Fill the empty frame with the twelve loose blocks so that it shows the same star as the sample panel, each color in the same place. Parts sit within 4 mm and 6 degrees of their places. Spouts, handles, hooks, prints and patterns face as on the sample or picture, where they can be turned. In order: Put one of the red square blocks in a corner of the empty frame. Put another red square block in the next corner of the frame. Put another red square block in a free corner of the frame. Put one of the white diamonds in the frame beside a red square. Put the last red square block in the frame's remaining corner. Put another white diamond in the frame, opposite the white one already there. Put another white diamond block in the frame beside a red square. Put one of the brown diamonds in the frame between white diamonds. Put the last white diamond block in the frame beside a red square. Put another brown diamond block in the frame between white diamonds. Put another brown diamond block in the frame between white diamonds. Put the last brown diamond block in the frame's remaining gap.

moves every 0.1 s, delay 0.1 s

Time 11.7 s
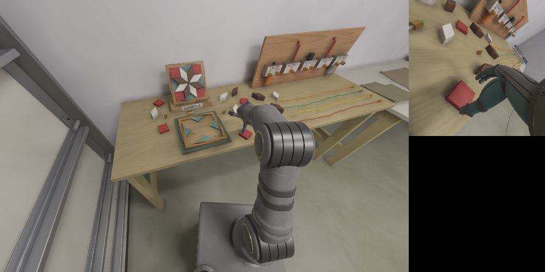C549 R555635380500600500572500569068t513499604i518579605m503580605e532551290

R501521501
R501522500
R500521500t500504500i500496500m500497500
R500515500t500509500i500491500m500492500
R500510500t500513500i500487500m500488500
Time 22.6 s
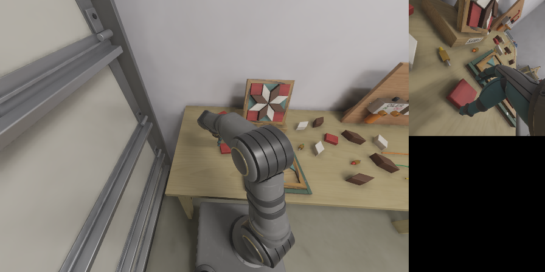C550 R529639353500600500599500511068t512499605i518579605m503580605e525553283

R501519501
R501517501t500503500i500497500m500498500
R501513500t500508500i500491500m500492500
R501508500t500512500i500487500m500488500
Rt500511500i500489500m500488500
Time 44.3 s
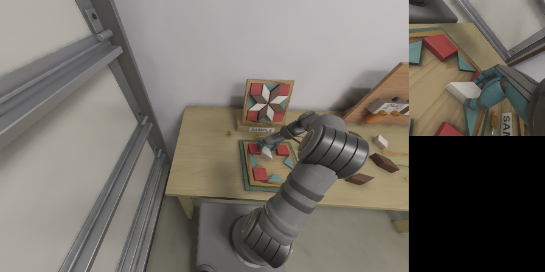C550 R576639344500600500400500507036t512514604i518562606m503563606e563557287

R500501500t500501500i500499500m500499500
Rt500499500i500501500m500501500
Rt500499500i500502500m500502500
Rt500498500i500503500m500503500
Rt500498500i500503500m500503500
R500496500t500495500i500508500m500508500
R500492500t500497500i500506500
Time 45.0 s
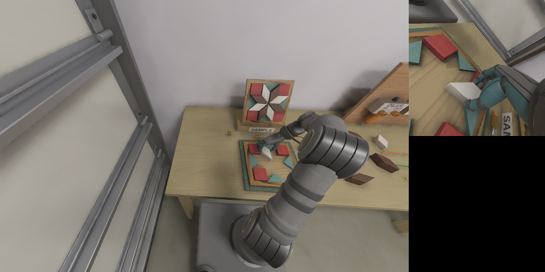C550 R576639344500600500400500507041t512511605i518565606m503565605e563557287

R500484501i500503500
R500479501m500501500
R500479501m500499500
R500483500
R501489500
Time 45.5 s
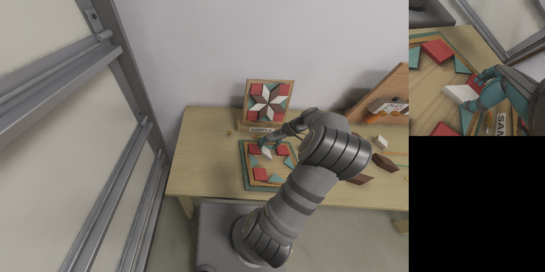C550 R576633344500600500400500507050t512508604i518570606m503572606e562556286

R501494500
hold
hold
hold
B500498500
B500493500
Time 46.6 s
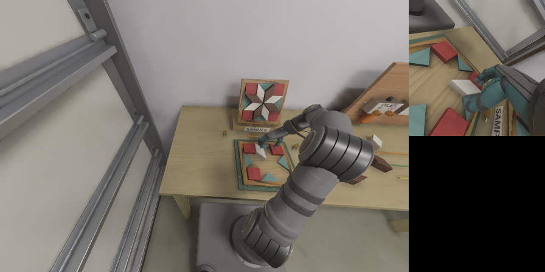C550 R578630344500600500400500508050t512508604i518570606m503571606e563555286

B498444500
B498438500
B497433500
B497429500
B497426501
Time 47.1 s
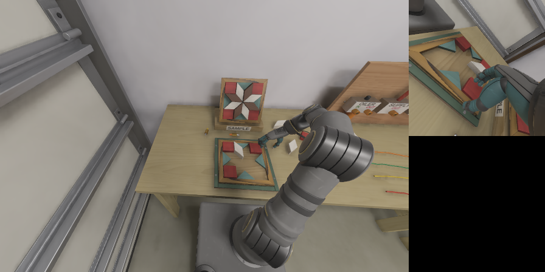C550 R580630346500600500400500506050t512508604i518570606m503571606e566555287

B497424501
B497422500
B496423500
B496424500
B497426500
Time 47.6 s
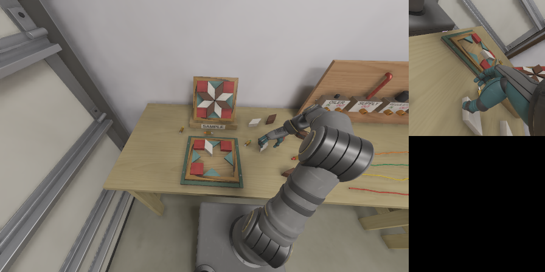C549 R577632347500600500400500506050t512508604i518570606m503571606e563557288

B497429500
B497433500
B497439500
B498445500
B498452500
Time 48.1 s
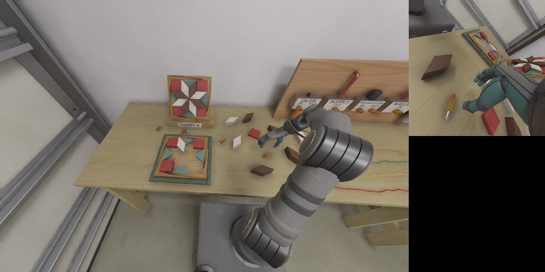C549 R583627347500600500400500506050t512508604i518570606m503571606e569552289

B498459500
B499467500
B499475500
B500484500
hold
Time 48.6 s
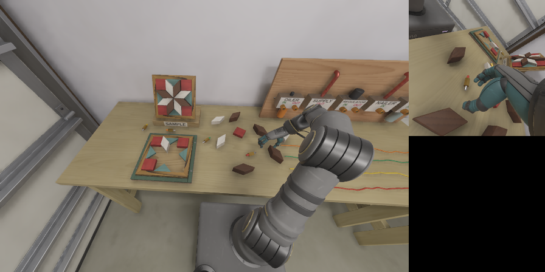C550 R581632349500600500400500506050t512508604i518570606m503571606e566557290

hold
hold
hold
hold
R497500505500502500500t501497500i500503500m500503500
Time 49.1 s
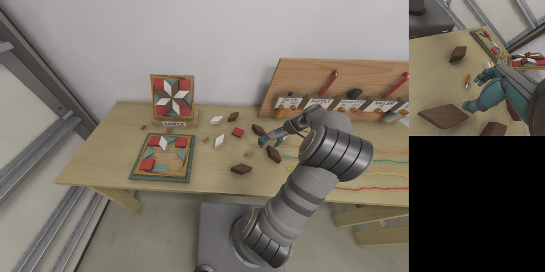C550 R580632349500600500400500506050t512508604i518570606m503571606e566557290

R492500511500504500500t501491500i500509500m500508500
R484500522500508500500m500508500
R477500532500511500500t500494500
R469500544500515500500
R464500552500519500500
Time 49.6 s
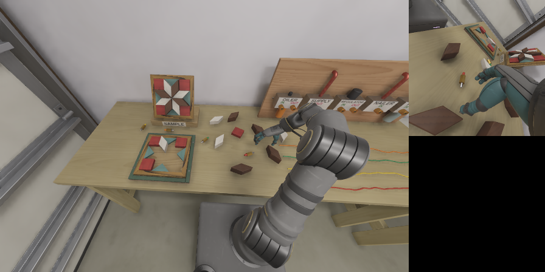C551 R572632349500600500401500511066t513500605i518579606m503579606e562558286

R460500557500521500500
R459501559500521500500
R460506556501520500500
R465511550501519500500
R474516537501515500500
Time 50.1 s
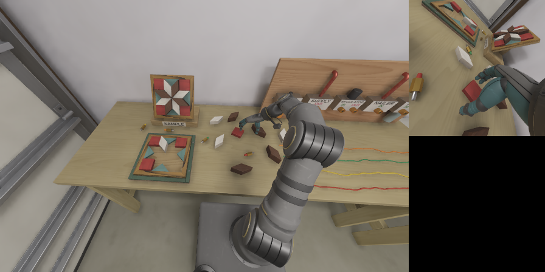C550 R560632377500600499408500539068t513499605i518579606m503579606e561561300

R483518524501511500500
R492516512501507500500
R497511505
R500506501
hold
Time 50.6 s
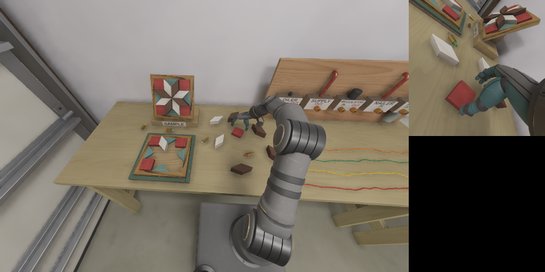C550 R553639387500600500415500553068t513499605i518579606m503579606e559564304

hold
hold
R500500500
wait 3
R500502500
R501506500
R501512500
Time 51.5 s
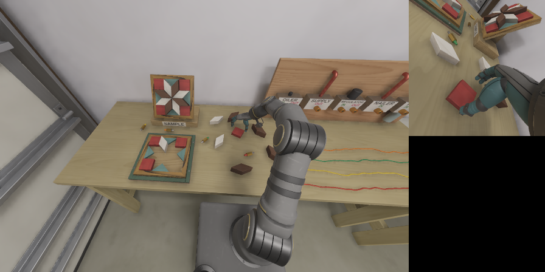C550 R553640387500600500415500553068t513499605i518579606m503579606e559565305

R501516500
R500518500
R500516500t500502500i500499500m500498500
R500512500t500508500i500493500m500492500
R500508500t500512500i500490500m500488500
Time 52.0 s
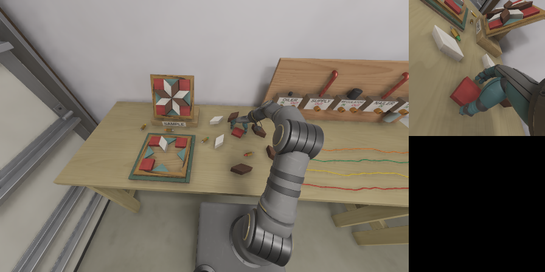C550 R553646387500600500415500553067t513499605i518579606m503579606e560566306

Rt500511500i500490500m500489500
Rt500499500i500500499m500500499
Rt500505500i499500500m500499499
R501500499t500511500i500497500m500498499
R501495499t501515499i500494500m501496499
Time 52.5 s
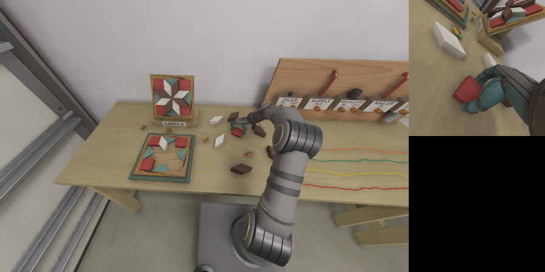C550 R553648387500600500415500553055t513505605i518573605m503572605e561567307

R500488499t501513499i500493500m501495500
R498475499500498500500t501514499i500491500m500493500
R494464496500496500500
R482458488500494500500
R469460478500492500500m500493499
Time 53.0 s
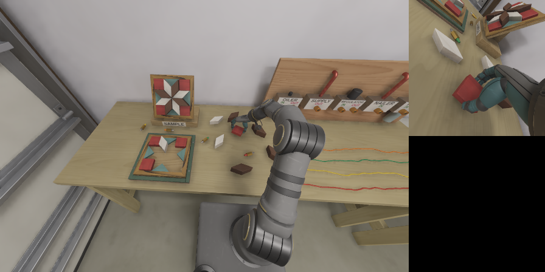C550 R552641386500600500415500552052t513507605i518572606m503572605e560565305

R455469469500491500500
R447480463500491500500
R444490460499491500500
R443495459499491500500
R443498459499491501500
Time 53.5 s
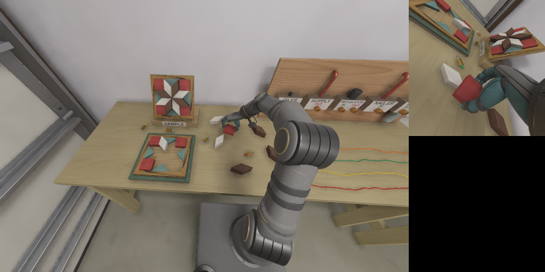C550 R535630375500600501409500542052t513507605i518572606m503572605e553555293

R442499460500491501500
R442499460500490501500
R442498460500490500500
R443498460499490500500
R443498460499491500500
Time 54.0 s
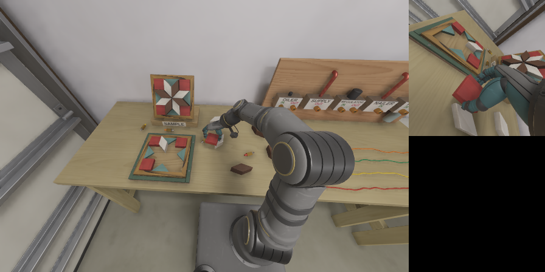C550 R512629358500600501404500529052t513507605i518572606m503572605e546550283

R443499459499491500500
R443499459500491500500
R443500459500491500500
R444503461500491501500
R448509464500491501500
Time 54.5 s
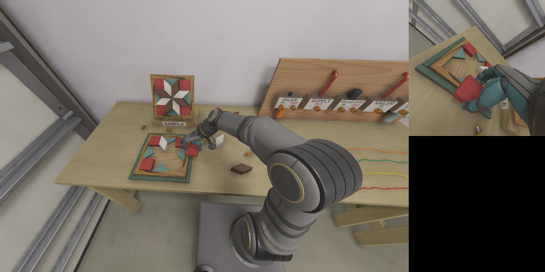C550 R488629341501600500401500517052t513507605i518572606m503572605e542548275

R456515469500492501500t499514499
R470520479500494500500
R484522488500496500500
R494518496
R499512499
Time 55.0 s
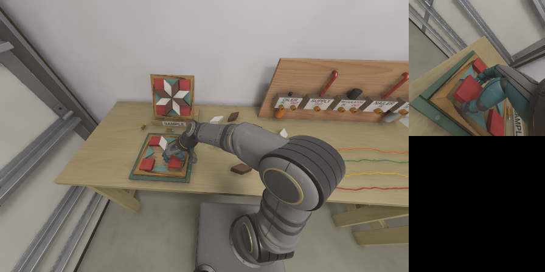C550 R471635330500600500400500507052t512507605i518572606m503572605e539549278

hold
R501502501
hold
hold
hold
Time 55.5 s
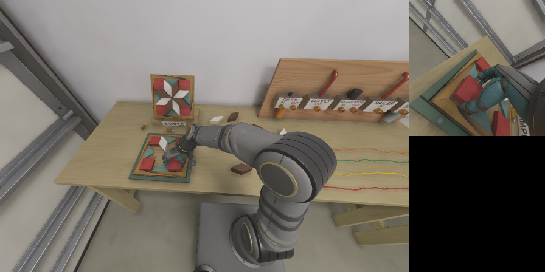C550 R471638330500600500400500506052t512507605i518572606m503572605e539549280

R502501501
R502503502
R502504502
R501505502
R501507501
R501509500
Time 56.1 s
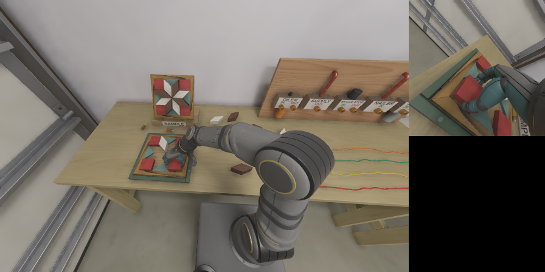C550 R471639330500600500400500506052t512507605i518572606m503572605e539550281

R502508499
R502505498t501514499
R502502498
hold
hold
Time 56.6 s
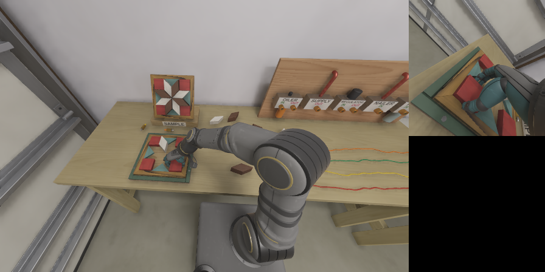C550 R471642330500600500400500506052t513507605i518572606m503572605e539550282

hold
R501500501t500507500i500496500m500497500
R501501501t499500500i500499500m500499500
Rt500499500i500501500m500501500
R501501500t500499500i500502500m500502500
R501500500t500498500i500503500m500503500
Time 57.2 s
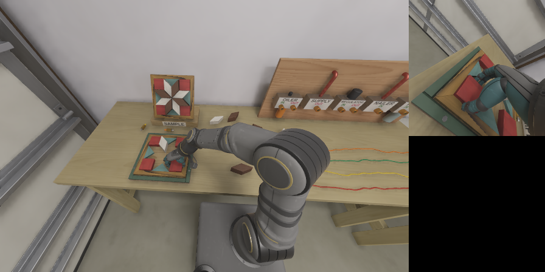C550 R471643330500600500400500506055t512505605i518573606m503573606e539550282

R501499500t500498500i500503500m500503500
R501493500499501500500t500495500i500504500m500505500
R503487501
R509478504499503497500
R519473509500505495500
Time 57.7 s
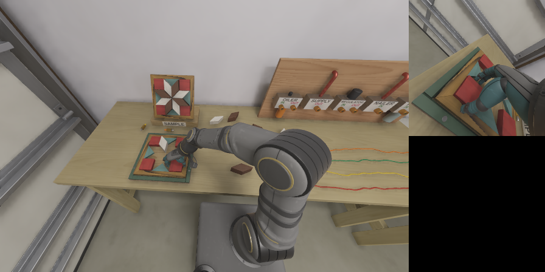C550 R471641329500600500400500506064t512501605i518577606m503578606e539550281

R534474516499508492500
R548479522499509490500t500502500i500499500m500498500
R558487527498510489500t500504500i500497500m500495500
R563493529498511489500
R565498529498511490500t500504500i500497500m500495500
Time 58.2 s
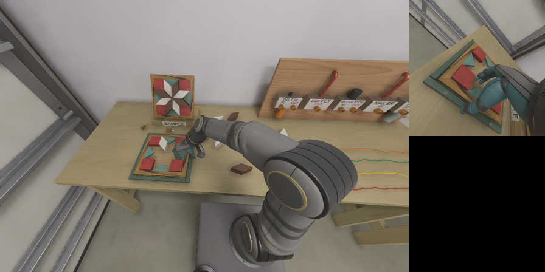C550 R485632336510599498402511516063t512501605i518577606m503577606e541548274

R565500529498511491500t500504500i500497500m500496500
R565500529498511492500t500504500i500497500
R565500529497511492500t500501500i499500500m500499500
R565500529497511493500t500506500i500497500m500497499
R565500529498511494500t501500500i500501500m500499500
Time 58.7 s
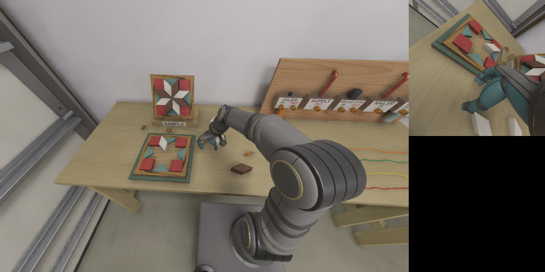C550 R512632347522597492408523531053t512506605i518573606m503572606e544548276

R565500528499511496500t500505500i500497500m500498500
R566500527499511497500t500499500i500499500m500501500
R567499525500511499500
R568499524500510500500
R568499522501510501500
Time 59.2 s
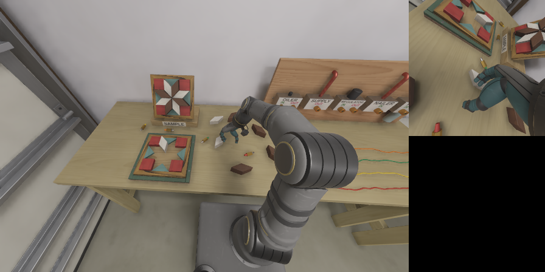C550 R538632358526596486415529544049t513509605i518571606m503570605e548550284

R569499521501511502500
R570498519502511503500
R570498518503511504500
R570498518504511504500
R570498517505511505500
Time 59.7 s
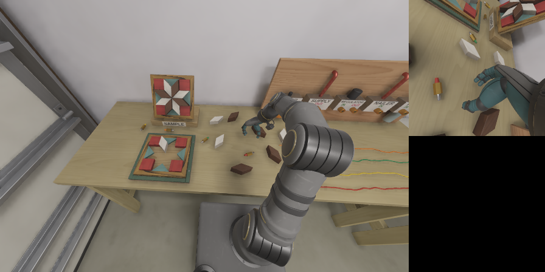C550 R566631367520597484422525557050t513508605i518571606m503571605e556555291

R570498517506511506500
R570498517507511506500
R570499517507511507500
R569501516508511507500
R564505515508510507500
